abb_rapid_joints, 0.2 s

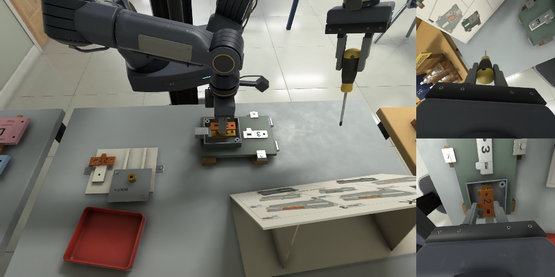R joints 0 60 53 82 120 -81 -10, 486 18 82, 0 0 -100, 97 -26 0, 36. L joints -32 16 -40 88 -11 55 121, 530 310 240, 38 6 -92, -75 -57 -34, 33. Torso joints 422. Base. Camera 870 -126 582, -56 15 -82, 28 96 -2
T_ROB_R: MoveAbsJ [0.3,59.6,52.8,82.0,120.4,-81.5,-10.4], vmax, fine, tool0;
T_ROB_R: g_MoveTo 36.5;
T_ROB_L: MoveAbsJ [-31.6,16.0,-40.3,87.6,-11.4,55.0,120.5], vmax, fine, tool0;
T_ROB_L: g_MoveTo 33.2;
Set_torso [422.1];
Set_base [0.0,0.0,0.0];

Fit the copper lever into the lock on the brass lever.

T_ROB_R: MoveAbsJ [0.4,60.4,52.3,82.4,119.7,-80.3,-10.0], vmax, fine, tool0;
T_ROB_R: g_MoveTo 0.2;
T_ROB_L: MoveAbsJ [-31.7,16.0,-40.3,87.7,-11.4,55.0,120.5], vmax, fine, tool0;
T_ROB_L: g_MoveTo 23.6;
Set_base [0.1,-0.2,0.0];
